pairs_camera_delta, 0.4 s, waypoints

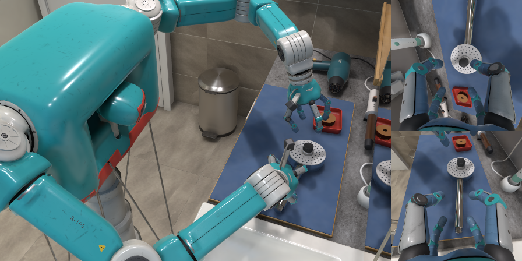R 218 116 969, 38 3 93, 42 89 -19, 63, tips 0 -38 123, 38 0 123, 0 38 123, -38 0 123. L 303 -22 1047, 31 82 48, -92 38 -6, 69, tips 0 41 123, 41 0 123, 0 -41 123, -41 0 123. Base. Camera 832, -2 -75 -66

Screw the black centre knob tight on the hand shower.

R: position x=-32 y=-30 z=-24 rotation rx=+0.0 ry=-0.1 rz=+0.0 grip=+1 thumb thumb_x=+0 thumb_y=+0 thumb_z=+0 index index_x=+0 index_y=+0 index_z=+0 middle middle_x=+0 middle_y=+1 middle_z=+0 ring ring_x=+1 ring_y=+0 ring_z=+0 | L: position x=-8 y=-27 z=-20 rotation rx=-13.6 ry=-2.2 rz=-18.9 grip=+1 thumb thumb_x=+0 thumb_y=+0 thumb_z=+0 index index_x=+0 index_y=+0 index_z=+0 middle middle_x=+0 middle_y=+0 middle_z=+0 ring ring_x=+0 ring_y=+0 ring_z=+0
